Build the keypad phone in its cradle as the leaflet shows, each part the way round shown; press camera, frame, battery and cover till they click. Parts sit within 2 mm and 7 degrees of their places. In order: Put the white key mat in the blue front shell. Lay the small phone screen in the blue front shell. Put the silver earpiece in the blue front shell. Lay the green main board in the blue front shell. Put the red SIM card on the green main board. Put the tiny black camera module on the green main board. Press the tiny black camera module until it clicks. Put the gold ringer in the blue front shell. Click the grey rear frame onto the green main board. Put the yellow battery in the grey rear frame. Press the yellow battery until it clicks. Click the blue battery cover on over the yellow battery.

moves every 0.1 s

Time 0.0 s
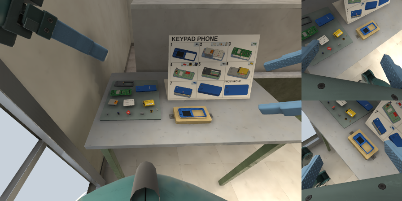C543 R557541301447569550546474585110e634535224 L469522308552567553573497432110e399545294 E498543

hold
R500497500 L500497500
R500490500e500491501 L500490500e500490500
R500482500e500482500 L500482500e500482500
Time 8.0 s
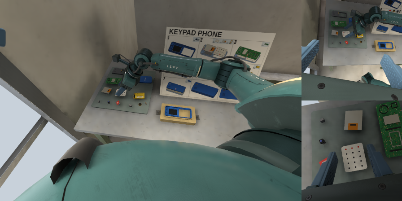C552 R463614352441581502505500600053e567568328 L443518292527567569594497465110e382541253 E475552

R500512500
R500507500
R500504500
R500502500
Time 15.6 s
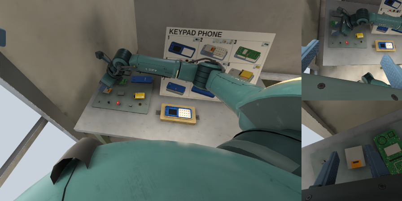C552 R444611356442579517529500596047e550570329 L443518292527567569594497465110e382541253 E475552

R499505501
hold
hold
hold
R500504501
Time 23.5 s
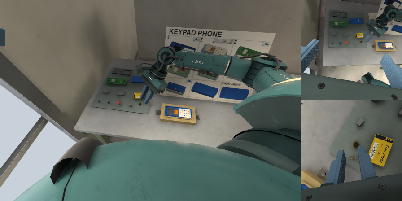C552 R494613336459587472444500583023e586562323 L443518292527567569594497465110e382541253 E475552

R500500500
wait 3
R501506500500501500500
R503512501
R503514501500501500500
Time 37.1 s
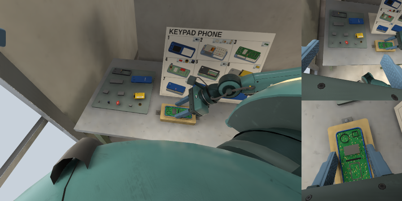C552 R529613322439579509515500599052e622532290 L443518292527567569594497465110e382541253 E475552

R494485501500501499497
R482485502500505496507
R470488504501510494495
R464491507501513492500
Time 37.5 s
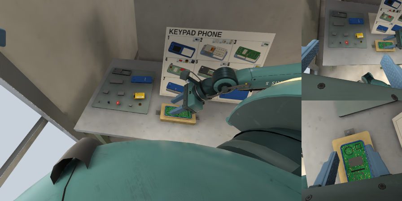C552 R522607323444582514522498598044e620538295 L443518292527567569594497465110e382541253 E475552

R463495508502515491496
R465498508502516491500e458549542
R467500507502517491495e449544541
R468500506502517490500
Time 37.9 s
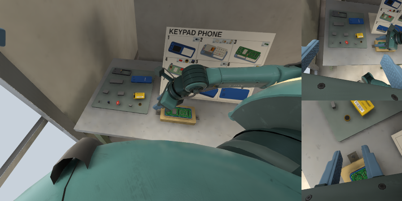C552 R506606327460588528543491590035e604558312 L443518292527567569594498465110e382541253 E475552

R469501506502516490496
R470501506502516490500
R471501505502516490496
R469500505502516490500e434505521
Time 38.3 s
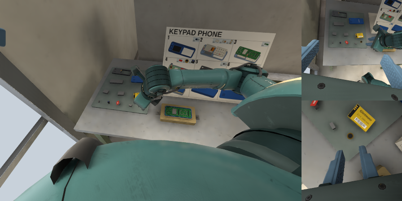C552 R493606329481591538562481576027e576570324 L443518292527567569594498466110e382541253 E475552

R469500505501516490500e436491519
R468499506502516490500e438483516
R466500506502516490500e438479511
R463502506502515491500e438475505
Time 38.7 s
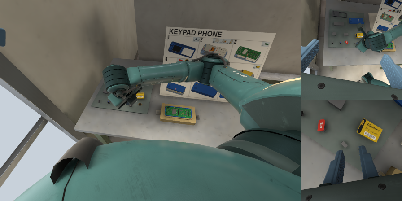C552 R479606332505591542574468559027e548564331 L443518292527567569594498466110e382541253 E475552

R461504506501514491503e438473499
R463509506501512493500e445476494
R470514506501508496495e458481492
R482515505501504498500e476491493
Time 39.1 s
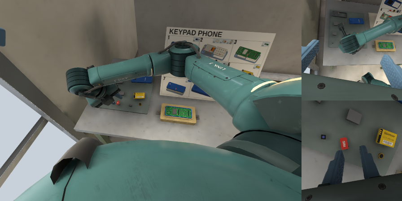C552 R464610335523588542579459544025e524554329 L443518292527567569594497466110e383541253 E475552

R493513502500501500500e490501496
R498509500
R499505500
hold
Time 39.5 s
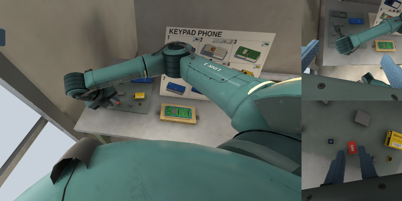C552 R461614335523588541580458543025e522554328 L443518292527567569594497465110e382541253 E475552

hold
hold
R501503503498500500495
R501506506496501500500
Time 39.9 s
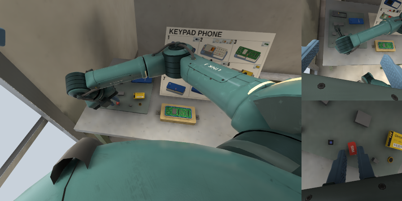C552 R462615336523589540580459544020e522555328 L443518292527567569594497465110e382541253 E475552

R502507507
R502506505
R501505503
R501503501
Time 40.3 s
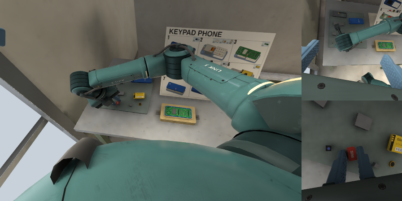C552 R462617338524589538580460544020e523556328 L443518292527567569594497465110e382541253 E475552

hold
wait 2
R500501500
R500501500500500500497
R500501500500500500508
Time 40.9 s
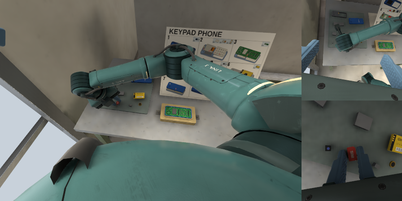C552 R462617338524589538580460544017e523556328 L443518292527567569594497465110e382541253 E475552

R500500500500500500497
hold
R500500500
hold
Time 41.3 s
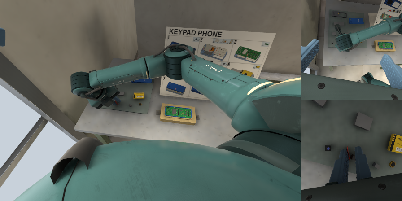C552 R462617338524589538580460544014e523556328 L443518292527567569594497465110e382541253 E475552

hold
hold
R499499501
R498499501500500500496
R498499500
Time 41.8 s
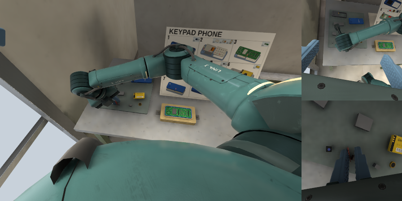C552 R462617338524589538580460544009e523556328 L443518292527567569594497465110e382541253 E475552

hold
R499500500
R498500500
hold
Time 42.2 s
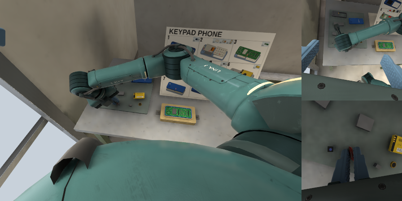C552 R461617338524589538580460544009e522556328 L443518292527567569594497465110e382541253 E475552

R499500499
R500500499500500500503
R499501499500500500503
R499501500500500500495
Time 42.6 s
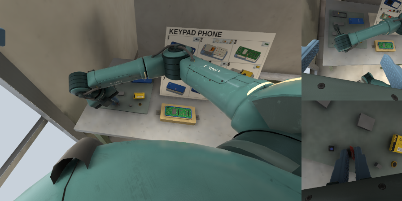C552 R461617338524589538580460544012e522556328 L443518292527567569594497465110e382541253 E475552

hold
R500500500
hold
hold
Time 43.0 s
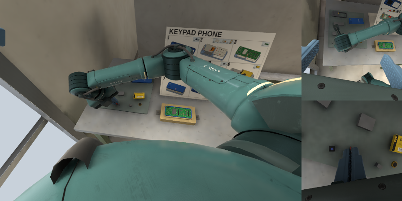C552 R461617338524589538580460544003e522556328 L443518292527567569594497465110e382541253 E475552

R499500499500500500495
hold
hold
hold
hold
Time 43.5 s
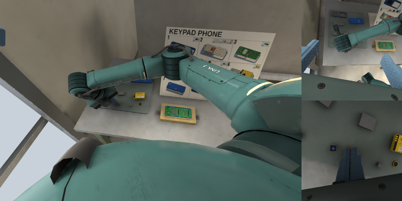C552 R461617338524589538580460544000e521556327 L443518292527567569594497465110e382541253 E475552

hold
R499499500
R499496499
R499489499
R502483499499499500500
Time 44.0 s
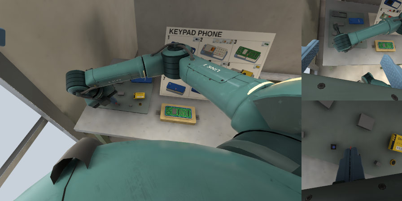C552 R460614337523589538580460545000e521555328 L443518292527567569594497465110e382541253 E475552

R514477497497495502500
R526475494494491504500
R537481492493488505500
R542490491492486506500
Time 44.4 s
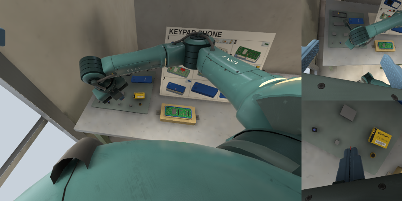C552 R473605334512594533575469559000e536551333 L443518292527567569594497465110e382541253 E475552

R541496491490485507500
R540499491490485507500
R537500491491486506500
R536500491491485506500
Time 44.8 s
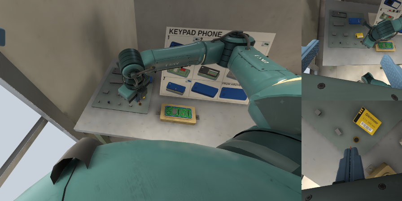C552 R489605330497598521562486577000e563550334 L443518292527567569594497465110e382541253 E475552

R535500492490485506500
R536500493490485507500
R536500492491485507500
R537500491491485506500
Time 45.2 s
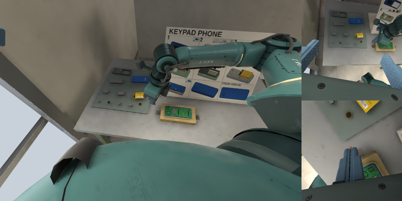C552 R505605327484599504543503590000e587549326 L443518292527567569594497465110e382541253 E475552

R538500492491486506500
R541501492491486507500
R544502490491485506500
R545503490492486506500
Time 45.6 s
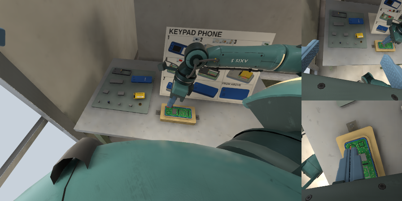C552 R523605323476596486521519596000e607545312 L443518292527567569594497465110e382541253 E475552

R541506491494490504500
R533508493496495502500
R520510495
R509510498500499500500
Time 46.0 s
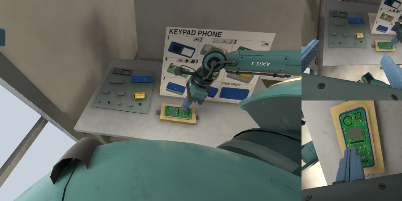C552 R535609320473594480514525596000e617540301 L443518292527567569594497465110e382541253 E475552

R504507500
R502504500
hold
hold
hold
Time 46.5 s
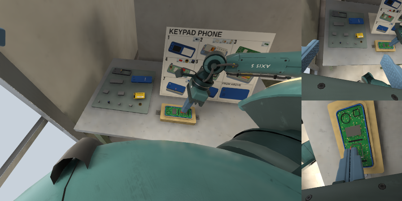C552 R536610320474594480513524596000e617540300 L443518292527567569594497465110e382541253 E475552

R501502500
R501503501
R501504501
R500503500
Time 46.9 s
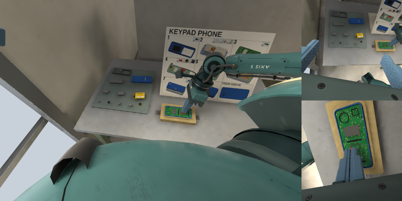C552 R536612320474594480513524596000e617541300 L443518292527567569594497465110e382541253 E475552

R500502500
hold
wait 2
R500501500
hold
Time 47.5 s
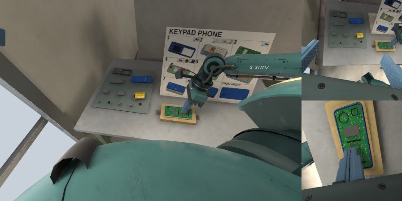C552 R536612320474594480513524596000e617541300 L443518292527567569594497465110e382541253 E475552

R500502500
R500502499
hold
hold
hold
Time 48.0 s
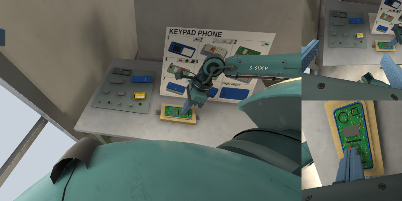C552 R536613320474594480513524596000e617541300 L443518292527567569594497465110e382541253 E475552

hold
R501500500500500500514
R501500500500500500508
hold
hold
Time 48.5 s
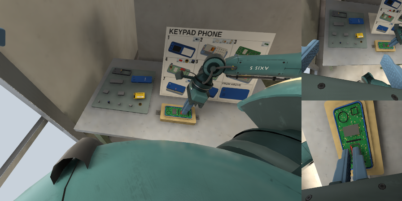C552 R537613320474594480513524596006e617541300 L443518292527567569594497465110e382541253 E475552

R500500500500500500511
hold
hold
hold
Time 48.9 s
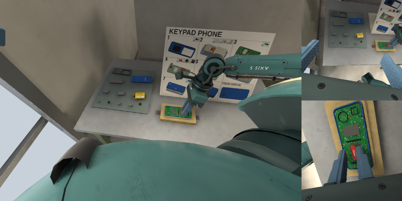C552 R537613320474594480513524596017e617541300 L443518292527567569594497465110e382541253 E475552

R500501500500500500511
hold
hold
hold
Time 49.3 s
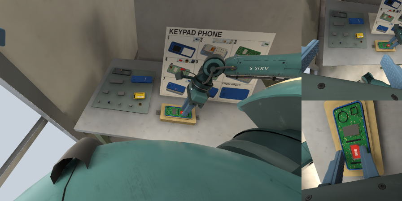C552 R537613320474594480513524596028e617541300 L443518292527567569594497465110e382541253 E475552

hold
hold
R497492501
R493484501
R480483504501498502500
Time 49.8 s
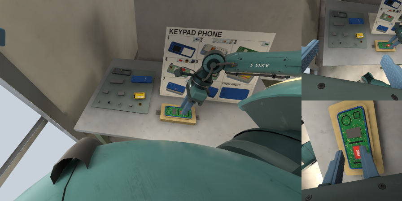C552 R534609320473594480513524596028e617541301 L443518292527567569594497465110e382541253 E475552

R464486507502497504503
R454492509502496505500e475511531
R449496510504495507492e470511532
R447498511505495508500
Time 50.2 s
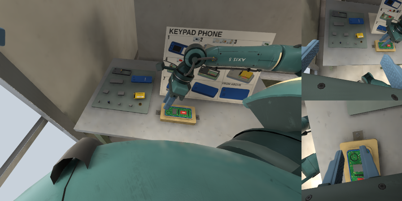C552 R514606324467593483504520598024e607545312 L443518292527567569594497465110e382541253 E475552

R447499511505495509493
R448500510505494509500
R448500510505494509500
R448500511506494510500
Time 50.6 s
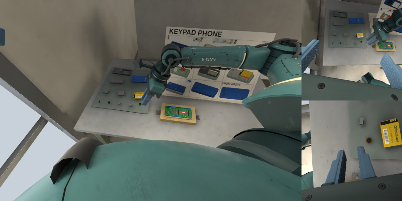C552 R491605329456589486494513599022e592551323 L443518292527567569594498465110e382541253 E475552

R447500511506494510497
R448500511505494509507
R448500511505494508500e460508513
R449501510504495507500
